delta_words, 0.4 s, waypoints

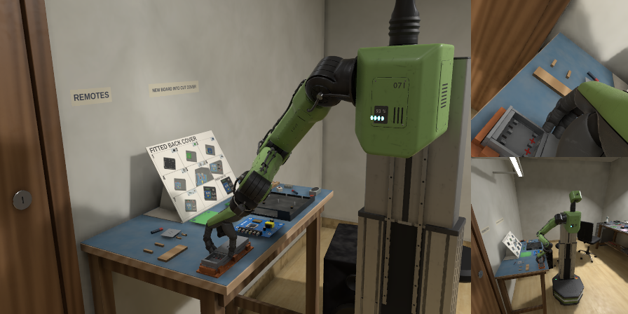R -56 496 1022, 0 100 0, -87 0 49, 42, tips 15 17 124, 23 73 125, 6 73 125, -10 43 56. Base. Camera 534, -1 22 98, 100 3 0

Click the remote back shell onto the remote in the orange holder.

R down 3 close 15t502538488i498482496m499480493r500500500 B500500500
